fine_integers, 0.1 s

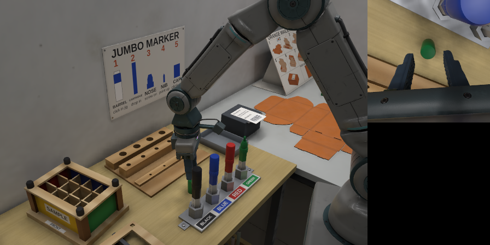R 494 -33 70, -10 -2 -99, -22 98 1, 40. Camera 204 667 652, 36 -79 -49, -91 -41 0
49428,-3267,7020,3307,-30213,91,4000

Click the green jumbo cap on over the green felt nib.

49341,-3292,5610,3329,-30213,115,4000
